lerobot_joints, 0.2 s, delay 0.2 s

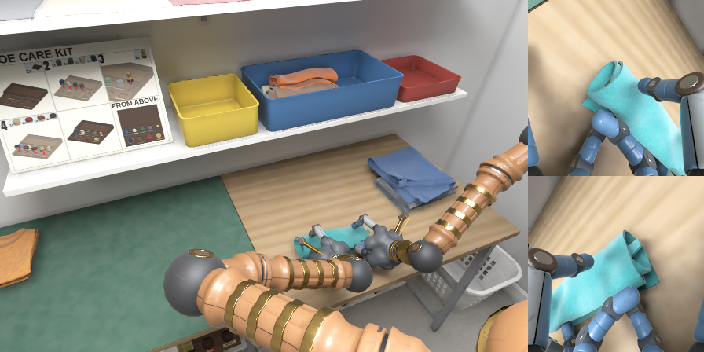R joints 24 86 -131 121 12 -78 -54, 658 -42 38, 76 6 -65, -65 1 -76, 53, tips 0 -55 179, 139 0 161, 0 17 179, 22 0 137. L joints 41 80 -128 123 5 -71 -70, 672 111 38, 76 -9 -64, 65 -1 76, 53, tips 0 55 179, 140 0 161, 0 -18 179, 23 0 138. Torso joints 339. Base. Camera 85 512 920, 72 -27 -64, -35 -94 1
{"right_j1.pos": 24.0, "right_j2.pos": 86.2, "right_j3.pos": -131.3, "right_j4.pos": 120.8, "right_j5.pos": 12.4, "right_j6.pos": -78.1, "right_j7.pos": -54.4, "right_grip.pos": 27, "right_thumb_x.pos": 0.0, "right_thumb_y.pos": -54.8, "right_thumb_z.pos": 178.9, "right_index_x.pos": 138.6, "right_index_y.pos": -0.2, "right_index_z.pos": 161.3, "right_middle_x.pos": -0.2, "right_middle_y.pos": 17.3, "right_middle_z.pos": 179.1, "right_ring_x.pos": 22.4, "right_ring_y.pos": -0.2, "right_ring_z.pos": 137.4, "left_j1.pos": 41.0, "left_j2.pos": 80.1, "left_j3.pos": -127.9, "left_j4.pos": 122.6, "left_j5.pos": 4.9, "left_j6.pos": -71.3, "left_j7.pos": -69.8, "left_grip.pos": 27, "left_thumb_x.pos": 0.0, "left_thumb_y.pos": 54.8, "left_thumb_z.pos": 178.7, "left_index_x.pos": 139.7, "left_index_y.pos": 0.0, "left_index_z.pos": 161.0, "left_middle_x.pos": 0.3, "left_middle_y.pos": -17.6, "left_middle_z.pos": 178.7, "left_ring_x.pos": 22.8, "left_ring_y.pos": 0.1, "left_ring_z.pos": 137.5, "t1.pos": 338.7, "forward.pos": 0.0, "left.pos": 0.0, "turn_left.pos": 0.0}

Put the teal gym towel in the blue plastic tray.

{"right_j1.pos": 24.7, "right_j2.pos": 87.4, "right_j3.pos": -129.3, "right_j4.pos": 123.4, "right_j5.pos": 18.4, "right_j6.pos": -77.5, "right_j7.pos": -55.8, "right_grip.pos": 27, "right_thumb_x.pos": 0.0, "right_thumb_y.pos": -55.0, "right_thumb_z.pos": 178.9, "right_index_x.pos": 139.7, "right_index_y.pos": -0.2, "right_index_z.pos": 160.3, "right_middle_x.pos": -0.1, "right_middle_y.pos": 17.1, "right_middle_z.pos": 178.9, "right_ring_x.pos": 22.4, "right_ring_y.pos": -0.2, "right_ring_z.pos": 137.6, "left_j1.pos": 41.1, "left_j2.pos": 82.1, "left_j3.pos": -126.6, "left_j4.pos": 125.4, "left_j5.pos": 12.0, "left_j6.pos": -71.2, "left_j7.pos": -71.3, "left_grip.pos": 27, "left_thumb_x.pos": 0.0, "left_thumb_y.pos": 55.2, "left_thumb_z.pos": 178.6, "left_index_x.pos": 139.8, "left_index_y.pos": 0.0, "left_index_z.pos": 161.2, "left_middle_x.pos": 0.3, "left_middle_y.pos": -17.7, "left_middle_z.pos": 178.7, "left_ring_x.pos": 22.6, "left_ring_y.pos": 0.1, "left_ring_z.pos": 137.8, "t1.pos": 339.3, "forward.pos": 0.0, "left.pos": 0.1, "turn_left.pos": 0.0}
